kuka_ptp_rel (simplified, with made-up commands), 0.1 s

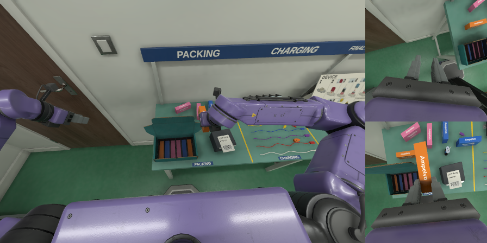R joints 95 54 92 141 38 107 48, 399 -128 296, 42 2 -91, 7 -100 1, 29. L joints 143 105 50 120 58 98 -35, 447 417 303, 39 -17 -91, -42 -91 0, 30. Torso joints 840. Base. Camera 120 -4 743, 54 -3 -84, -6 -100 0

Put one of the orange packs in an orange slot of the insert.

R: PTP_REL {A1 -2.60, A2 -2.08, A3 -2.36, A4 -0.25, A5 -4.19, A6 -0.31, A7 3.12}
R: GRIP(23.1)
